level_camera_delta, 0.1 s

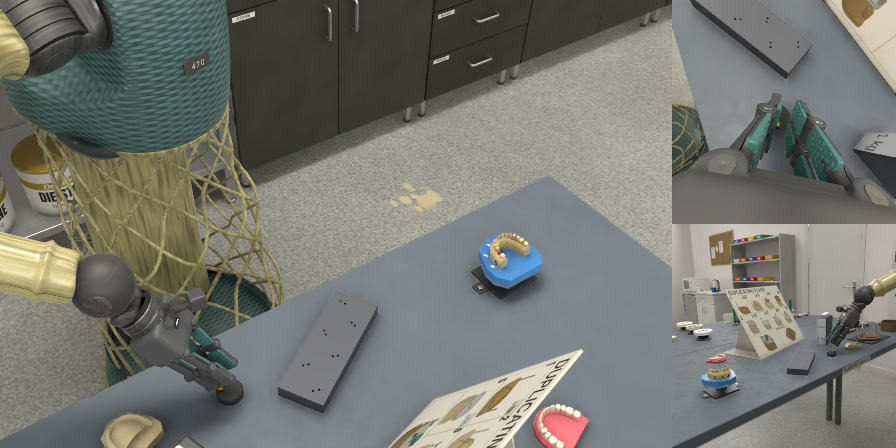R -182 935 653, 57 82 -2, -4 0 -100, 16. Base. Camera 1951, 0 69 72, 100 0 0

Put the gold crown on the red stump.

R510505503500503499500 B500500500
